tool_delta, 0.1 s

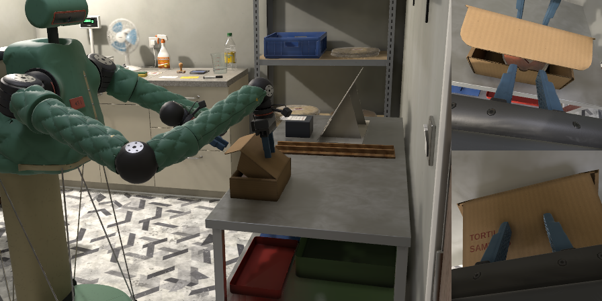R 128 538 1734, 14 99 -4, -29 0 -96, 50. L -29 523 1781, 83 50 -25, -29 0 -96, 30. Base. Camera 666, -1 29 96, 100 4 0

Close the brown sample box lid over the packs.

R500500501500500500499 L540500508500497500500 B500500500
